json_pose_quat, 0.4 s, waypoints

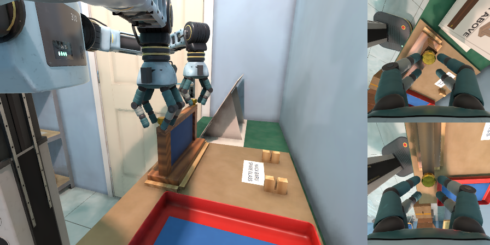R 349 -104 197, 0 0 -100, 91 -42 0, 31, tips 18 -23 131, 19 24 131, -19 23 131, -19 -24 131. L 461 143 198, 0 0 -100, 97 26 0, 30, tips 18 23 131, 19 -23 131, -19 -23 131, -19 23 131. Base. Camera 387 -546 328, 4 95 -29, 100 -5 -1
{"right": {"position": [0.349, -0.104, 0.197], "rotation": [0.001, -0.841, -0.540, 0.002], "gripper": 0.031, "thumb": [0.018, -0.023, 0.131], "index": [0.019, 0.024, 0.131], "middle": [-0.019, 0.023, 0.131], "ring": [-0.019, -0.024, 0.131]}, "left": {"position": [0.461, 0.143, 0.198], "rotation": [0.003, -0.609, -0.793, 0.000], "gripper": 0.030, "thumb": [0.018, 0.023, 0.131], "index": [0.019, -0.023, 0.131], "middle": [-0.019, -0.023, 0.131], "ring": [-0.019, 0.023, 0.131]}, "base": [0.000, 0.000, 0.000]}

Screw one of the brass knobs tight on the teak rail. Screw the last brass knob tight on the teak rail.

{"right": {"position": [0.369, -0.101, 0.198], "rotation": [0.002, -0.423, -0.906, 0.002], "gripper": 0.032, "ring": [-0.019, -0.023, 0.131]}, "left": {"position": [0.475, 0.157, 0.198], "rotation": [0.001, -0.091, -0.996, 0.001]}}
